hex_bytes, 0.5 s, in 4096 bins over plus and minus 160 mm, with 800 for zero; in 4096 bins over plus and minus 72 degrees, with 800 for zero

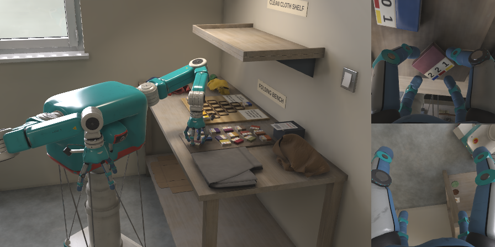R -286 667 1134, 1 100 1, 64 -1 77, 126, tips 0 -73 123, 72 0 123, 0 72 123, -72 0 123. L 57 785 1702, 0 100 0, 93 0 -37, 53, tips 0 33 123, 33 0 123, 0 -34 123, -33 0 123. Base. Camera 1623, 0 38 93, 100 -1 0

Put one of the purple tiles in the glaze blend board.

80080080080080080000080080080080080080080080080080080080080880183E800800800C548007C47F77C380080080084B7F88538007F6800800800
